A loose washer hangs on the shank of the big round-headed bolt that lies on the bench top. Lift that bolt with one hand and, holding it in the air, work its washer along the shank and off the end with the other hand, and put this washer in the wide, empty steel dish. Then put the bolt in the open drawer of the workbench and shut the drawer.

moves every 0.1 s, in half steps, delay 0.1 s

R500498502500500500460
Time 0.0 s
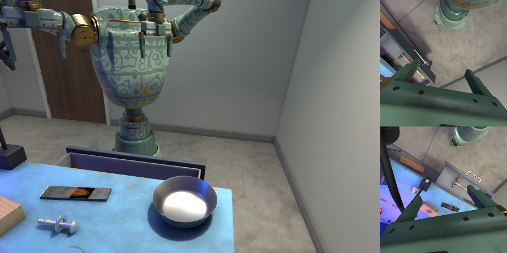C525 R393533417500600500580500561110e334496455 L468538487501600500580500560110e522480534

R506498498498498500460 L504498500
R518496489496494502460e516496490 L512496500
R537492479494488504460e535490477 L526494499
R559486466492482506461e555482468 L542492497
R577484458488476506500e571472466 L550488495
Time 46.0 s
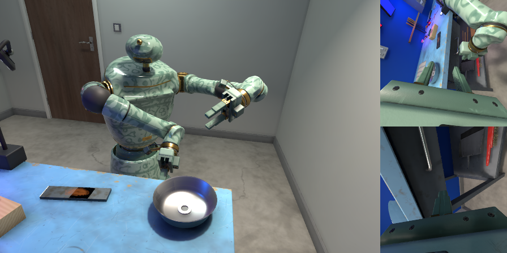C525 R482630392489556418502583556000e427564424 L517575413424540448514587547047e545574509

R500498502500500500540
R500498502500500500514
hold
hold
hold
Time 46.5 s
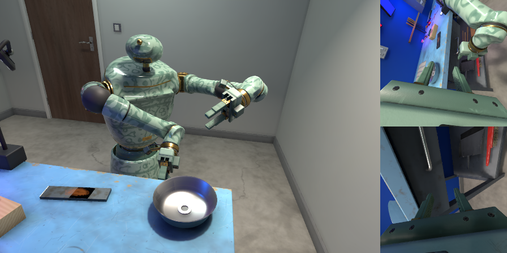C525 R482630392489556418502583556050e426563424 L517575412424540448514587547047e544574509

hold
hold
hold
R500498502
hold
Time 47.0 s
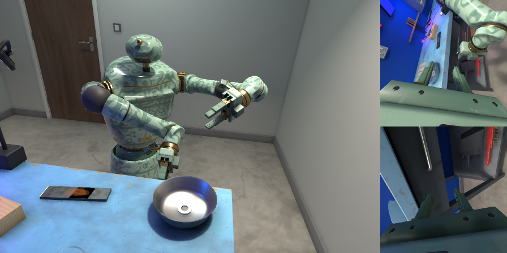C525 R482630392489556418502583556050e426563424 L517575412424540448514587547047e544574509

hold
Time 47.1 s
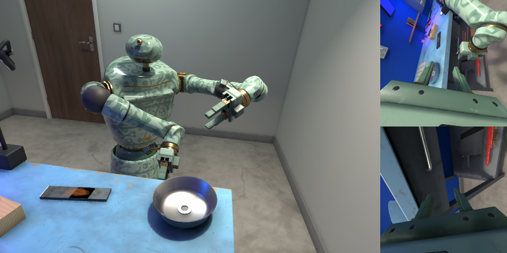C525 R482630392489556418502583556050e427563424 L517575412424540448514587547047e544574509

hold
hold
hold
hold
hold
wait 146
done
